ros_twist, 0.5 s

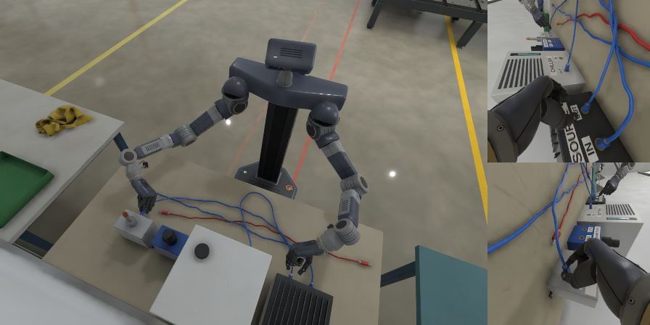R 673 -385 57, 71 5 -70, -6 100 0, 3, tips 15 34 124, 15 60 126, 7 45 63, -10 43 56, -22 42 51. L 672 280 106, 72 0 -70, 0 100 0, 15, tips 15 -25 124, 15 -69 125, 6 -43 73, -10 -40 64, -22 -40 57. Base. Camera 945 148 1058, -55 -19 -81, -37 93 4

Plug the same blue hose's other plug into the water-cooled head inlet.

right_twist: {linear: {x: 0.003, y: 0.000, z: 0.000}, angular: {x: 0.00, y: 0.00, z: 0.00}}
right_gripper: {position: 0.000}
right_thumb: {thumb_x: 0.000, thumb_y: 0.000, thumb_z: 0.000}
right_index: {index_x: 0.000, index_y: 0.000, index_z: 0.000}
right_middle: {middle_x: 0.000, middle_y: 0.000, middle_z: 0.000}
right_ring: {ring_x: 0.000, ring_y: 0.000, ring_z: 0.000}
right_little: {little_x: 0.000, little_y: 0.000, little_z: 0.000}
left_twist: {linear: {x: -0.020, y: -0.001, z: 0.022}, angular: {x: 0.01, y: 0.04, z: 0.00}}
left_gripper: {position: 0.016}
left_thumb: {thumb_x: 0.000, thumb_y: 0.000, thumb_z: 0.000}
left_index: {index_x: 0.000, index_y: 0.000, index_z: 0.000}
left_middle: {middle_x: 0.000, middle_y: 0.000, middle_z: 0.000}
left_ring: {ring_x: 0.000, ring_y: 0.000, ring_z: 0.002}
left_little: {little_x: 0.001, little_y: 0.002, little_z: 0.006}
cmd_vel: {linear: {x: 0.000, y: 0.000}, angular: {z: 0.000}}
